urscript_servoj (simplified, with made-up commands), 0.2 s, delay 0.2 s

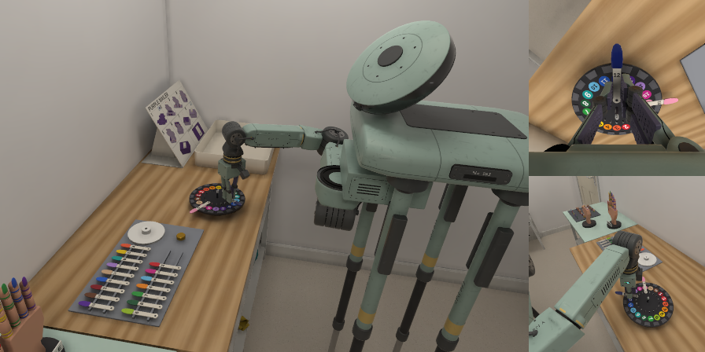R joints 95 95 -79 120 -82 96 -112, 572 -238 81, 3 -3 -100, 66 75 0, 11. Torso joints 618. Base. Camera 358 928 853, 7 -86 -50, -99 -12 7
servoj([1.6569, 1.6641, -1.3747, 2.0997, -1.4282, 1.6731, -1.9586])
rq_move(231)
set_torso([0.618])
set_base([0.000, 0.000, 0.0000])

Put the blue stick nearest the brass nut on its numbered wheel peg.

servoj([1.6593, 1.6390, -1.4215, 2.1148, -1.4757, 1.6470, -1.9576])
rq_move(236)
set_base([0.000, 0.000, -0.0004])
